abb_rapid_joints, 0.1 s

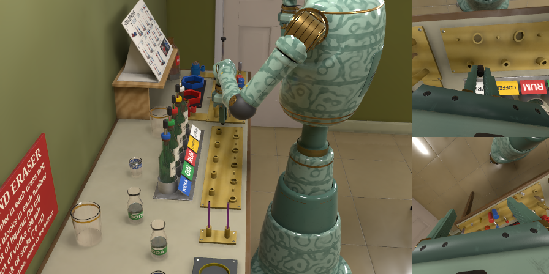R joints -6 126 -26 133 112 -49 45, 255 -417 293, -1 0 -100, -1 100 0, 110. L joints 31 18 -59 97 75 -119 103, 358 74 91, 1 -1 -100, -6 100 -1, 15. Torso joints 520. Base. Camera -300 1708 1011, 36 -79 -50, -91 -41 1
T_ROB_R: MoveAbsJ [-6.1,126.0,-26.1,133.3,112.5,-49.4,45.2], vmax, fine, tool0;
T_ROB_R: g_MoveTo 110.0;
T_ROB_L: MoveAbsJ [31.1,17.8,-59.0,96.9,74.9,-119.4,102.8], vmax, fine, tool0;
T_ROB_L: g_MoveTo 14.6;
Set_torso [520.3];
Set_base [0.0,0.0,0.0];

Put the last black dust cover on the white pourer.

T_ROB_L: MoveAbsJ [36.3,18.3,-57.2,99.7,86.5,-129.1,112.1], vmax, fine, tool0;
T_ROB_L: g_MoveTo 8.8;
Set_base [-0.1,-0.2,0.0];
